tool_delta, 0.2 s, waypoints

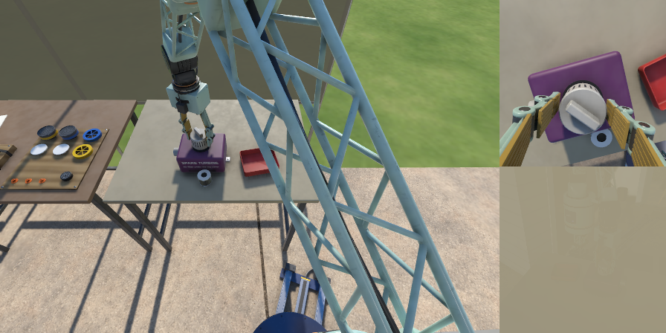R -211 682 679, 0 100 0, 92 0 -39, 84. Base. Camera 832, 0 79 61, 100 0 0

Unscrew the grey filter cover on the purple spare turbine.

R500500500500500541500 B500500500
